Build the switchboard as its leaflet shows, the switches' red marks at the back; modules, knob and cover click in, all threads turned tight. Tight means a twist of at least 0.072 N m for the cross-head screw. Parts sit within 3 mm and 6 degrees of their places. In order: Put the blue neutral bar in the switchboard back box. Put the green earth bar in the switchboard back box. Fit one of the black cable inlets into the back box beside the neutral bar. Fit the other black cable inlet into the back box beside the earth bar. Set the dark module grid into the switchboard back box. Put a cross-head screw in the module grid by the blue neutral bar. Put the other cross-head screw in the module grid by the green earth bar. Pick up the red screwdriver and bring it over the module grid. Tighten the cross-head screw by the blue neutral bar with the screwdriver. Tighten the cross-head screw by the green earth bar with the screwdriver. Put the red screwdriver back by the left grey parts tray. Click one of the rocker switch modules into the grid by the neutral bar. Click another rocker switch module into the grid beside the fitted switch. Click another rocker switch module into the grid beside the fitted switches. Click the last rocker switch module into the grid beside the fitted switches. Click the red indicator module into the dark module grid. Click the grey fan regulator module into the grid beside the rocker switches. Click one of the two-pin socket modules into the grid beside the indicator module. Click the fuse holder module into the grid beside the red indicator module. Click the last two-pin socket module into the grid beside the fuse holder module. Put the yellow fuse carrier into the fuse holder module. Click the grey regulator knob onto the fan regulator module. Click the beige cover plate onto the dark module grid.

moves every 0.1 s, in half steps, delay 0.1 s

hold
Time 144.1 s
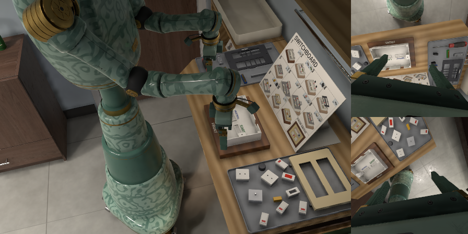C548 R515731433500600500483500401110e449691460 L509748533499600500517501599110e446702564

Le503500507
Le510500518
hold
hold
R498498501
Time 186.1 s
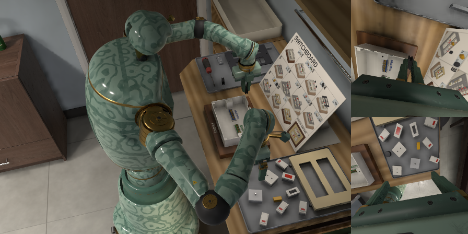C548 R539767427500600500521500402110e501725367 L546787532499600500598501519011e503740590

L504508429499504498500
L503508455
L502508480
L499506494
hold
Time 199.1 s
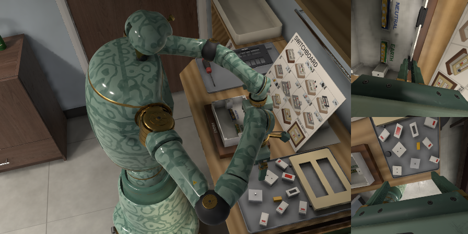C548 R539767427500600500521500402110e501725367 L551798497500600499598501517011e511744558

hold
hold
L498502501500500500528
hold
hold
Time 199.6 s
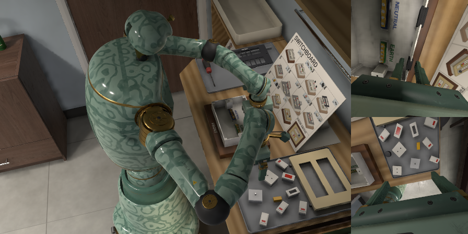C548 R539767427500600500521500402110e501725367 L551799497500600499598500517039e511745558

hold
hold
hold
L500488500
L500476500
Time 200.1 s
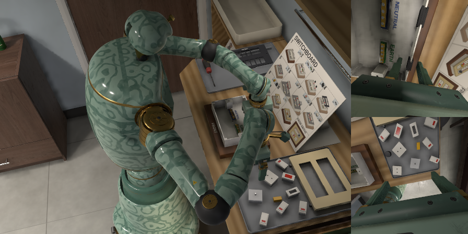C548 R539767427500600500521500402110e501725367 L551798497500600499598500517039e511744558

L499462507500502500500
L498454520500508500500
L498462546502518499500
L498478571501526502500
L498492592501534502500e482512575
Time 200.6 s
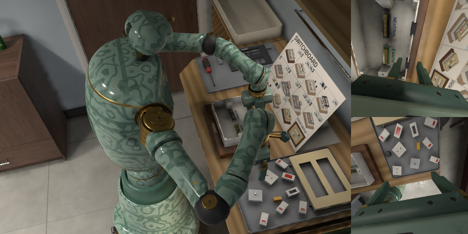C548 R539767427500600500521500402110e500725367 L551789507500600500600500506039e511740567

L497500604501538502500e474520581
L497504610500540500500
L497504610500542500500
L497506610501542502500
L497506610503540501500
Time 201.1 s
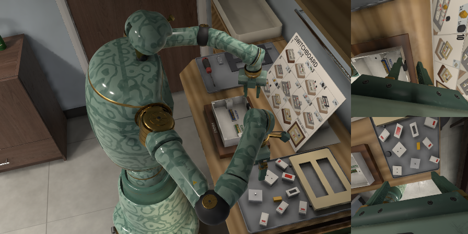C548 R539767427500600500521500402110e500725367 L551790535500600499595500468039e502744588

L497508608503540501500
L498508607501540502500e455520552
L498510607501540502500
L497512608500540500500
L497514608500542500500
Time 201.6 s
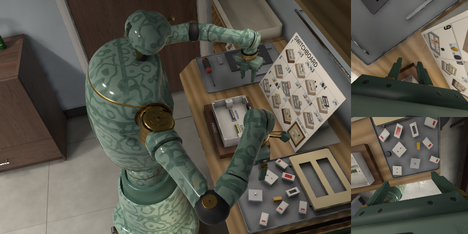C548 R539767427500600500521500402110e500725367 L551792564500600499577500436039e490749603

L497514608502542499500
L498512607502540499500
L498512607502540499500
L498514607501542502500
L498512607501542502500
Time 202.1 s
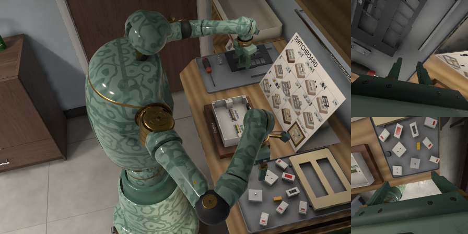C548 R539767427500600500521500402110e500725367 L550796593500600500547500412039e481751610

L498512601502538499500
L496510593501534497500
L498508571502526499500e494506501
L499504544502518499500
L502502519
